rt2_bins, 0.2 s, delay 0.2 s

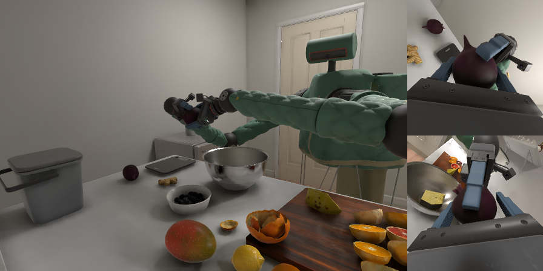R 754 258 1172, -53 83 -19, 35 41 84, 92. L 766 243 1168, 72 -60 -34, -26 -70 66, 85. Camera 712 1186 1283, 1 -98 -20, -100 0 -5

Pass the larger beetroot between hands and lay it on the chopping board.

0 128 128 128 128 128 128 69 128 128 128 128 128 128 72
